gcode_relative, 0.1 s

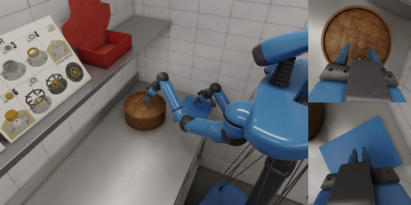R 525 -218 82, 57 0 -82, 1 -100 0, 17. L 739 72 185, 48 13 -87, 37 -93 6, 60. Base. Camera -106 946 1155, 51 -57 -64, -75 -66 -1

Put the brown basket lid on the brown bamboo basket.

T2 G91 G1 X-18.8 Y5.5 Z10.3 A-0.3 B-1.8 C-0.2 S59.9
